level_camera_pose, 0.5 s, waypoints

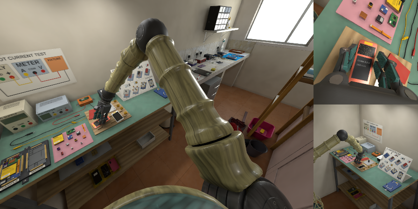R -420 592 563, -44 86 -27, -74 -17 65, 57. Base. Camera 635, 0 62 78, 100 0 0
R395648391456586473426483565057 B500500500

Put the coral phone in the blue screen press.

R396640392456586474427483566047
